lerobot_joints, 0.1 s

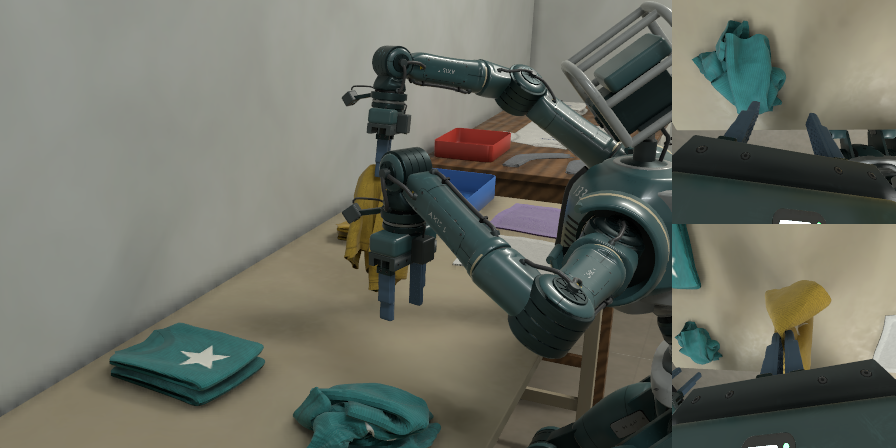R joints 127 -2 -106 50 -47 93 44, 502 52 282, 3 15 -99, 14 -98 -14, 5. L joints 112 89 -83 116 104 -116 16, 314 421 178, 0 0 -100, -24 -97 0, 66. Torso joints 245. Base. Camera -97 1527 676, 41 -86 -30, -90 -43 0
{"right_j1.pos": 126.5, "right_j2.pos": -2.4, "right_j3.pos": -106.2, "right_j4.pos": 50.4, "right_j5.pos": -47.0, "right_j6.pos": 93.3, "right_j7.pos": 43.8, "right_grip.pos": 4, "left_j1.pos": 111.7, "left_j2.pos": 89.1, "left_j3.pos": -82.7, "left_j4.pos": 115.9, "left_j5.pos": 104.0, "left_j6.pos": -115.7, "left_j7.pos": 16.2, "left_grip.pos": 60, "t1.pos": 244.5, "forward.pos": 0.0, "left.pos": 0.0, "turn_left.pos": 0.0}

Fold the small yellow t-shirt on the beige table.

{"right_j1.pos": 127.3, "right_j2.pos": 0.1, "right_j3.pos": -106.6, "right_j4.pos": 52.6, "right_j5.pos": -48.4, "right_j6.pos": 93.7, "right_j7.pos": 41.6, "right_grip.pos": 6, "left_j1.pos": 111.7, "left_j2.pos": 89.1, "left_j3.pos": -82.7, "left_j4.pos": 115.9, "left_j5.pos": 104.0, "left_j6.pos": -115.7, "left_j7.pos": 16.3, "left_grip.pos": 60, "t1.pos": 244.5, "forward.pos": -0.1, "left.pos": 0.0, "turn_left.pos": 0.0}
